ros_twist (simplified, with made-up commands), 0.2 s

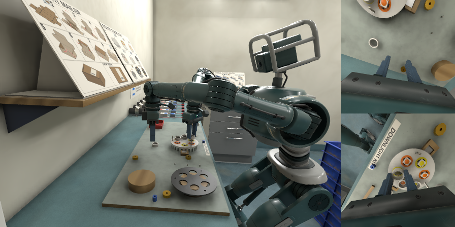R 391 -15 68, 1 0 -100, 64 77 0, 31. L 570 106 99, 0 1 -100, -18 98 1, 42. Base. Camera 455 828 392, 5 -97 -25, -100 -6 3

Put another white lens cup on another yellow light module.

right_twist: {linear: {x: 0.000, y: -0.002, z: -0.027}, angular: {x: 0.00, y: 0.00, z: 0.00}}
right_gripper: {position: 0.027}
left_twist: {linear: {x: 0.000, y: 0.000, z: 0.000}, angular: {x: 0.00, y: 0.00, z: 0.00}}
left_gripper: {position: 0.042}
cmd_vel: {linear: {x: 0.000, y: 0.000}, angular: {z: 0.00}}
